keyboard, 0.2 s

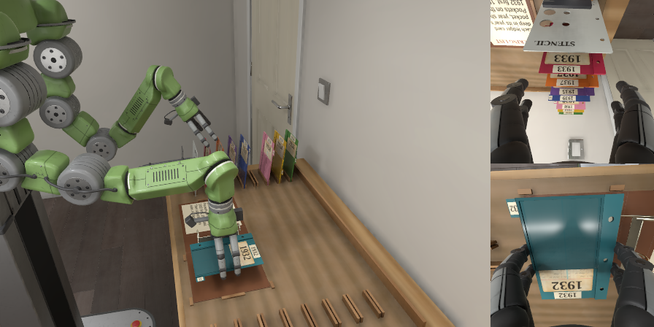R -62 646 722, 3 100 1, -24 0 97, 121, tips 18 -69 147, 18 68 147, -18 68 147, -18 -68 147. L -144 490 1184, 55 83 14, -25 0 97, 126, tips 18 75 146, 18 -75 146, -18 -75 146, -18 75 146. Base. Camera 719, -1 46 89, 100 1 0

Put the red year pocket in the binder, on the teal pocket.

R> f2 s1 x15 L> d3 f3 w1 thumb 0 2 -1 index 0 -1 -1 middle 0 -2 -1 ring 0 2 -2
